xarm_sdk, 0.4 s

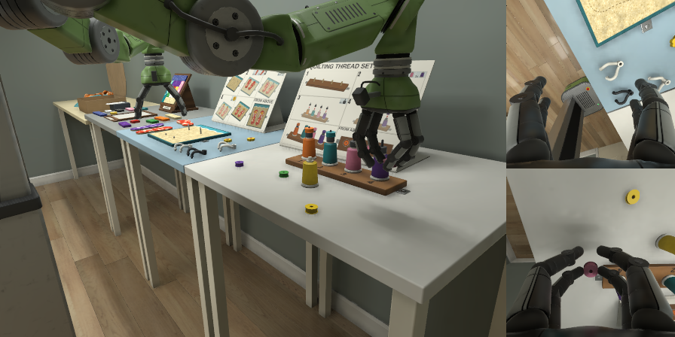R 459 -296 105, 0 -1 -100, 4 100 -1, 18, tips 19 -17 146, 18 17 146, -18 18 147, -18 -19 147. L 361 442 135, 0 0 -100, 86 -52 0, 126, tips 18 74 147, 18 -74 147, -18 -74 147, -18 74 147. Base. Camera -92 -604 297, 59 74 -32, 77 -63 -5
right.set_servo_cartesian([459.1, -296.4, 105.1, -179.6, -0.1, 177.5])
right.set_gripper_position(123)
right.move_thumb(18.5, -17.3, 146.3)
right.move_index(18.4, 16.9, 146.4)
right.move_middle(-18.4, 18.3, 147.5)
right.move_ring(-18.4, -18.6, 147.1)
left.set_servo_cartesian([360.8, 441.5, 135.3, -179.8, 0.0, 58.9])
left.set_gripper_position(850)
left.move_thumb(18.4, 74.0, 146.6)
left.move_index(18.4, -74.1, 146.5)
left.move_middle(-18.4, -74.1, 146.5)
left.move_ring(-18.4, 74.1, 146.5)
base.move(0.0, 0.0, 0.0)

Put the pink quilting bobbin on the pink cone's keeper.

right.set_servo_cartesian([515.3, -215.7, 136.8, -180.1, -0.1, 177.5])
right.set_gripper_position(125)
right.move_thumb(18.5, -17.5, 146.3)
right.move_index(18.4, 17.2, 146.5)
right.move_middle(-18.4, 14.9, 146.0)
right.move_ring(-18.4, -14.6, 146.1)
left.set_servo_cartesian([360.7, 441.5, 135.3, -179.8, 0.0, 58.9])
base.move(-0.1, 0.0, 0.0)
